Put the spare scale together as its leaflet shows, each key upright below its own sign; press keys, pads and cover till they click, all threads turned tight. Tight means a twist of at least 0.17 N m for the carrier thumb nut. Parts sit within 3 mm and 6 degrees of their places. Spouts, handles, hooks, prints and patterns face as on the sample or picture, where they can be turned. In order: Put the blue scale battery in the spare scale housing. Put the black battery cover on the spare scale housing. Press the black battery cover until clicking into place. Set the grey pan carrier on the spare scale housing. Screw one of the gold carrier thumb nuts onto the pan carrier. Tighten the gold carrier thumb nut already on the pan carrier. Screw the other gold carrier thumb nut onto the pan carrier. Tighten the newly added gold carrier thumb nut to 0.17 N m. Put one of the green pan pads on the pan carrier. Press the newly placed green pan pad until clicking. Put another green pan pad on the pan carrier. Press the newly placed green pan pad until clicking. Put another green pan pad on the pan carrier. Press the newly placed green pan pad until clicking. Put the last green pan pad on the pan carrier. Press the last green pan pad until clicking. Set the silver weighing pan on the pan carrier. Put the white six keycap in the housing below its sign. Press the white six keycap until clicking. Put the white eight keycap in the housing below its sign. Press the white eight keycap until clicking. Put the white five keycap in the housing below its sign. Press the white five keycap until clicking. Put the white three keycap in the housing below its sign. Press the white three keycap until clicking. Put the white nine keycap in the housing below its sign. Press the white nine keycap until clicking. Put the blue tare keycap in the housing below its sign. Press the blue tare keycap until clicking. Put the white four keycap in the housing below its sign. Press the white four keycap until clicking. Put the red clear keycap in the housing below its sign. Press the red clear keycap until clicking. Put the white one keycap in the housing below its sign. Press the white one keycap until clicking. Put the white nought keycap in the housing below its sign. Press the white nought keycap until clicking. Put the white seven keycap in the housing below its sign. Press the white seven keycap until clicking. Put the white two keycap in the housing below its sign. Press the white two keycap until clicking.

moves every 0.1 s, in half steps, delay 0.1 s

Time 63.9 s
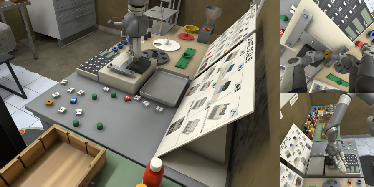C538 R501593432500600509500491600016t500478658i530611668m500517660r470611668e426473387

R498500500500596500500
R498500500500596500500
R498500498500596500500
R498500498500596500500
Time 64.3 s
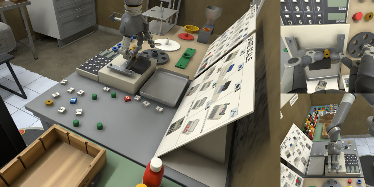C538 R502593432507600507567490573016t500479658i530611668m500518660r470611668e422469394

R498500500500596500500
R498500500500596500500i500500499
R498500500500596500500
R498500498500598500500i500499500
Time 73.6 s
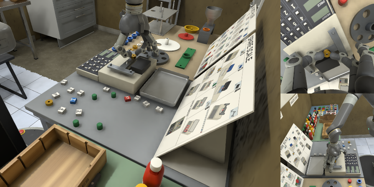C538 R502593432504600502588496547015t500479658i530596675m500518661r470595675e422470400

Ri500499501r500499501
hold
hold
Rt500509495m500485492
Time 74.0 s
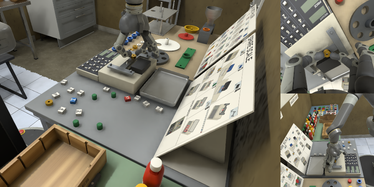C538 R502593432504600502591496542015t500479658i530595676m500518661r470594676e422470400

R500498500t500499500i500501499m500499500r500501499
Rt500498500m500501500
Rt500497500m500503500
R498498500500502500500t500496500m500505500
Rt500497500i500511495r500511495
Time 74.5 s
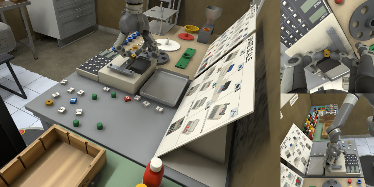C538 R502593432504600502591496541020t500477658i530596675m500520661r470595675e422470401

Ri500519489r500519490
R500498498t500498500i500520488m500503500r500517490
R496486489t500498500i500516489r500516489
R486472477500498500500i500512491m500502499r500513490
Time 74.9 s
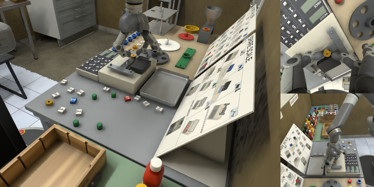C538 R501592431504600502591496541026t500475658i530616664m500524661r470614665e421469400

R465464457500488498500i500508494
R444464439500472498500t500499500r500506495
R425484430502452500500i500502498
R413510428502434500500
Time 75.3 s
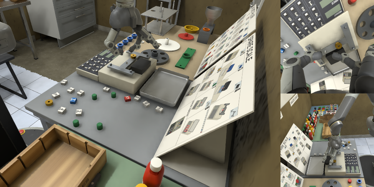C538 R490586419505600503580494559028t500474658i530623659m500524660r470624658e410459391

R408528431500428500500i500502498
R406532435500428500500i500503497
R406534435502426502500
R406534433502426502500i500504496
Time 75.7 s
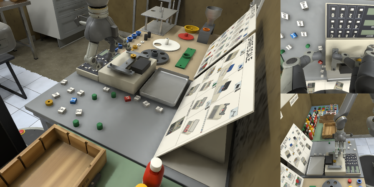C538 R469592404503600506536493593028t500473658i530622660m500525660r470624657e400454380

R408534433502426500500
R408534435502426500500
R406536435502426502500
R408534435500430502500
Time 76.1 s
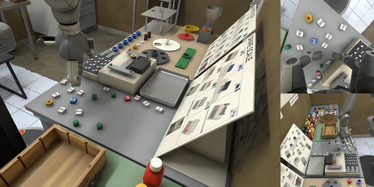C538 R449600389499600508479492598028t500473658i530622659m500525660r470624657e393452370

R413532440500440502500
R422528448500454502500
R442522459500472500500
R462514473
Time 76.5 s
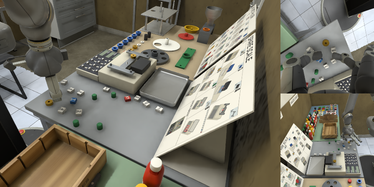C538 R432606377496600508446491584028t500473658i530622659m500525660r470624657e387451363

R480506486500498502500
hold
hold
hold
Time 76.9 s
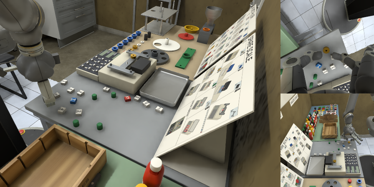C538 R429607376495600508445491583028t500473658i530622659m500525660r470624657e387451362

R500508500
R502516500
R502520500
R500520502
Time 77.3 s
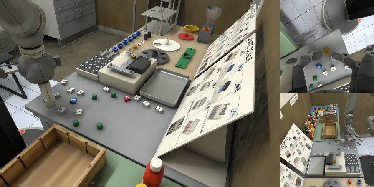C538 R430610376495600508446491583028t500473658i530622659m500525660r470624657e390453361

R500518500
R500514500t500504500i500503497m500496500
R500508500t500505500m500495500
hold
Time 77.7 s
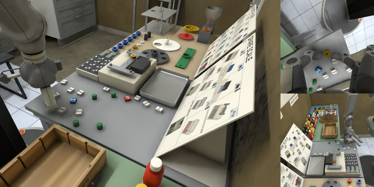C538 R430613376495600508446491583023t500476658i530622660m500522660r470624657e393455360

R500500500t500504500i500503497m500495500
Rt500503500m500495500
Rt500503500m500495500
Rt500499499m500499499
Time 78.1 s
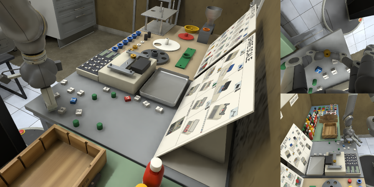C538 R430613376495600508446491583016t500479658i530621661m500518661r470624657e393455360

Rt500500499i500501499m500497498r500496504
R500502500i500499500r500494505
Rt500502499i500498501m500496499r500493506
Ri500499501r500495504
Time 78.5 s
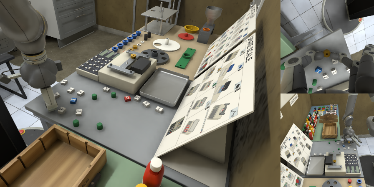C538 R430613376495600508446491583017t500478658i530616664m500518660r470619662e393455360

R500498500r500494504
R506486503i500503498r500495504
R518470511500498500500i500501499r500495503
R545460524500492500500r500496502
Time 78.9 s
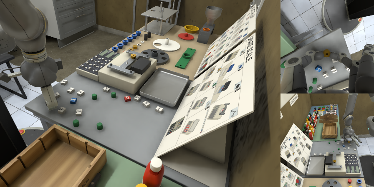C538 R431610377495600507445491583016t500478658i530617664m500517661r470613666e391453361

R568458538500482500500
R589460550500468500500i500498501r500499501
R598462556500458500500
R602464558500454500500i500497502
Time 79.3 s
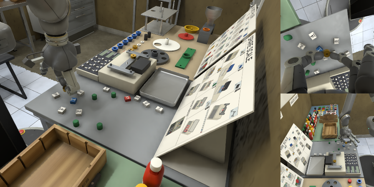C538 R449601387494600506428491569016t500478658i530615665m500517661r470611667e396455363

R602464558500452500500i500496503
R600464558500454500500
R600464558500454498500
R600464558500454498500
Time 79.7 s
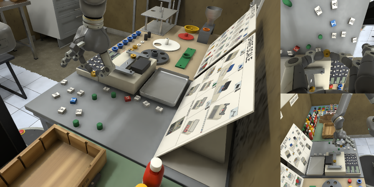C538 R472593400492600503408491539016t500478658i530611668m500517661r470611668e408462364

R597468560500456498500
R588480564500462498500
R574492564500470498500
R552502552500482498500
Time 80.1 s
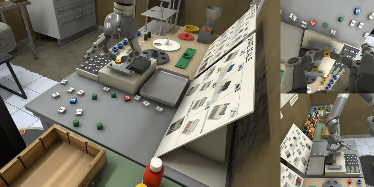C538 R491588414491600501401491510016t500478658i530611668m500517661r470611668e422472370

R530510536500492498500
R511508518
hold
hold
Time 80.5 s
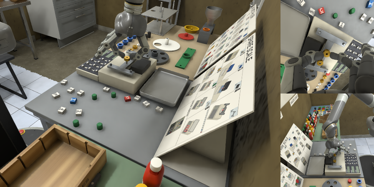C538 R495590419491600501401491506016t500478658i530611668m500517661r470610668e426475373

hold
R500502498
R500506498
R500508498
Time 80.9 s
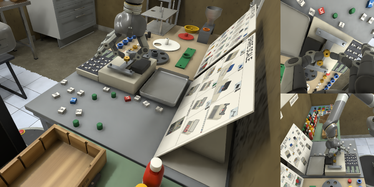C538 R495590419492600501401492507016t500478658i530611668m500517661r470610668e426476373

R500510498
R500508500
R498506500
Rm500496498
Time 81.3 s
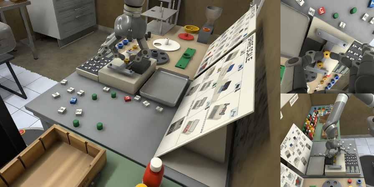C538 R495592419492600501401492506016t500478658i530611668m500517660r470610668e426476373

hold
hold
R500502502500544500500
R500502502500588500500
R500502502500602500500
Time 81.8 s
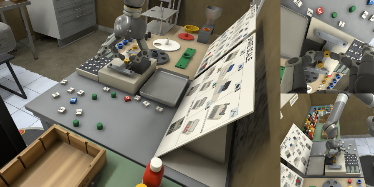C538 R495592419492600503405492529016t500478658i530611668m500517660r470610668e425475374

R500502502500604500500
R500502500502602500500
R500502500502600500500
R500502500500598500500
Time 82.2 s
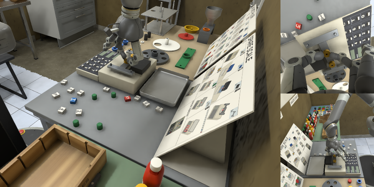C538 R495592419496600508453491588016t500478658i530611668m500517660r470610668e422470377

R500502500500598502500
R500502498500598500500e483480538
R500502498500600500500
R500500500500598500500
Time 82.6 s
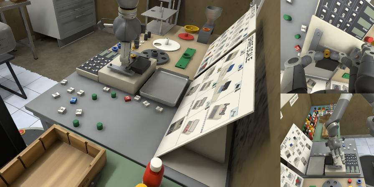C538 R495592420503600508527491596016t500478658i530611668m500517660r470610668e418466385

R500502498500598500500
R500502498500598500500
R498500498500598500500
R498500498500598500500
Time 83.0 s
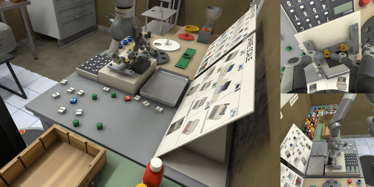C538 R495592419508600505586491551016t500478658i530611668m500517660r470610668e415463394

R498502498500598500500
R498502500500598500500
R498502500500598500500
R498502500500600500500
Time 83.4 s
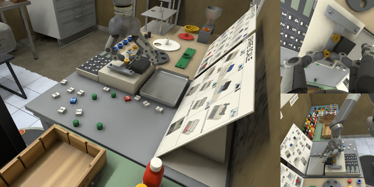C538 R495592419509600498597491478016t500478658i530611668m500517660r470610668e413463404

R498502500500602500500
R498502500500606500500
R498502500500610502500
R498502500500612502500
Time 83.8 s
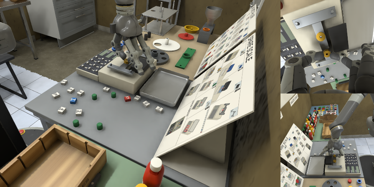C538 R495593419505600493551491415016t500478658i530611668m500517660r470610668e413465414

R498502500498612500500
R498502500498614500500
R500502500500614500500
R500502500500612500500
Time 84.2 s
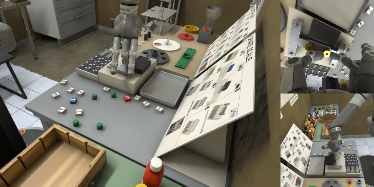C538 R495593419497600491467491406016t500478658i530611668m500517660r470610668e415470422

R500502500500612500500
R500502500500612502500
R500502500500612502500t500502500
R500502500500614500500t500501500m500498499
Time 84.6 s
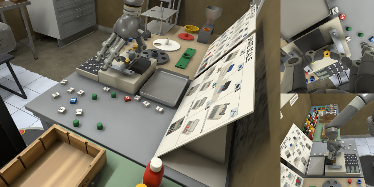C538 R495593419491600497407491464016t500478658i530611668m500517660r470610668e416474428

R500502500500612500500t500499500m500500499
R500502500500582500500t500498500m500502500
R500502500500536500500t500496500m500503500
Rm500503500
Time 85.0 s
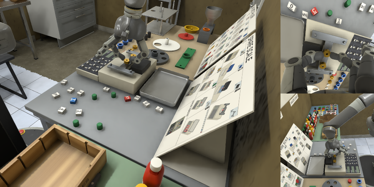C538 R495593419491600503406491533018t500477658i530611668m500518660r470610668e416477433

Rt500498500i500503498m500504500r500503498
Rt500501500i500508494r500508494
R500498500500468500500t500501500i500510492m500501500r500511492
R498498498500422500500i500510492r500510492
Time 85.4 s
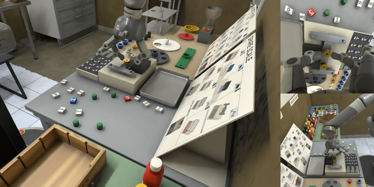C538 R495593419491600503405491530024t500475658i530615665m500522660r470615665e416476432

R500500498500394500500i500507494r500507494
R500500500500386500500
R500498500500388500500i500502498r500505496
R498498500500388500500i500502499
